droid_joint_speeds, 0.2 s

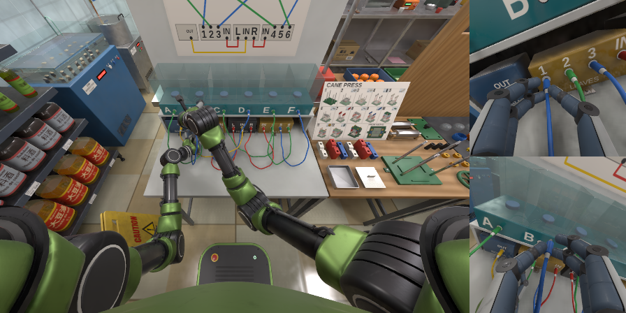R joints -40 33 104 5 -78 80, 662 170 1073, 94 4 -34, 18 -90 40, 8, tips 0 -9 146, 12 20 147, -12 11 145. L joints 8 6 99 52 -60 20, 710 216 872, 99 -1 -14, -7 -91 -42, 5, tips 0 9 146, 12 -19 147, -12 -8 145. Torso joints 508. Base. Head 0 55. Camera 105 2 1503, 57 0 -82, 0 -100 0

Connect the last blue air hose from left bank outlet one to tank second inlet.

[0.00, 0.00, 0.00, 0.00, 0.00, 0.00, 1.00, 0.000, 0.000, 0.000, 0.000, 0.000, 0.000, 0.000, 0.000, 0.000, -0.03, 0.03, 0.06, -0.15, -0.07, 0.23, 1.00, 0.000, 0.000, 0.000, 0.000, 0.000, 0.000, 0.000, 0.000, 0.000, 0.000, 0.000, 0.000, 0.00, 0.00, 0.00]
